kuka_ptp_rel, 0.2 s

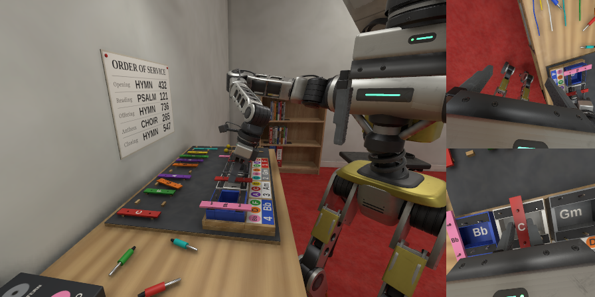R joints 109 56 -123 128 -112 79 -62, 391 -262 79, 26 -24 -94, -68 -73 0, 27. L joints 117 35 -94 94 -67 100 -105, 436 140 284, 0 0 -100, 26 -97 0, 110. Torso joints 371. Base. Camera 732 220 351, -51 -81 -29, -84 54 -3

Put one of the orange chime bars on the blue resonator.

R: PTP_REL {A1 1.01, A2 0.57, A3 0.61, A4 0.21, A5 1.35, A6 0.57, A7 -0.92}
